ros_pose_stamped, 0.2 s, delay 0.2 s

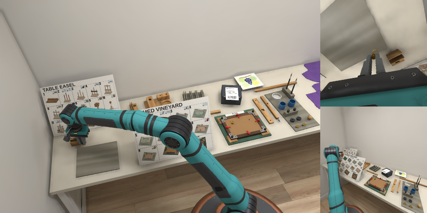R 521 765 850, 0 0 -100, 30 95 0, 12. Base. Camera -475 451 2008, 70 -9 -70, -20 -98 -6
pose: {position: {x: 0.5208, y: 0.7647, z: 0.8502}, orientation: {x: -0.151, y: -0.989, z: -0.001, w: 0.001}}
gripper: {position: 0.0119}
base: {forward: 0.0000, left: 0.0000, turn_left: 0.000}

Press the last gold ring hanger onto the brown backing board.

pose: {position: {x: 0.5636, y: 0.6544, z: 0.9193}, orientation: {x: -0.275, y: -0.961, z: -0.002, w: 0.000}}
gripper: {position: 0.0000}
base: {forward: 0.0000, left: -0.0001, turn_left: 0.000}
